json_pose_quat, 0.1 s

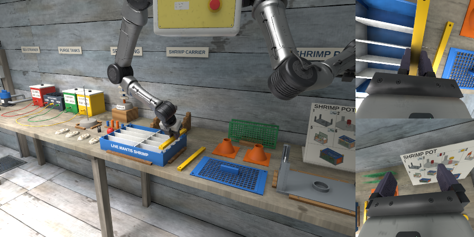R 133 -595 408, 76 -22 -61, -28 -96 -1, 94. L 95 112 110, 50 -13 -85, -26 -96 0, 21. Base. Camera -882 -106 532, 93 19 -32, 20 -98 0
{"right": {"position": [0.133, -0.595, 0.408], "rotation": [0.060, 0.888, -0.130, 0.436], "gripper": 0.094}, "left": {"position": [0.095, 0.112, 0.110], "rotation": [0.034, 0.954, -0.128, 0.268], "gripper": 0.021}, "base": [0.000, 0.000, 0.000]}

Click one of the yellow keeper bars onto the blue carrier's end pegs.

{"left": {"position": [0.094, 0.112, 0.108], "rotation": [0.034, 0.955, -0.128, 0.267], "gripper": 0.000}}
